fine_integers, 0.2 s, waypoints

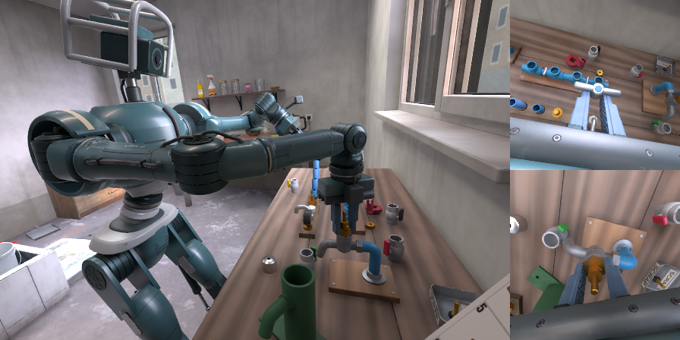R 585 -16 924, -1 -1 -100, 88 48 -1, 27. L 476 265 1063, 71 3 -71, 4 -100 0, 16. Base. Camera 579 -536 1222, -35 89 -28, 94 34 -9
58487,-1647,92392,-15952,-27022,146,2725,47624,26545,106310,-28816,-600,-11981,1605,0,0,0

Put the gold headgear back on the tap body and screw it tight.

58579,-1629,92392,-22096,-22421,153,25,47606,26541,106321,-28813,-599,-11987,0,-4,-4,-1
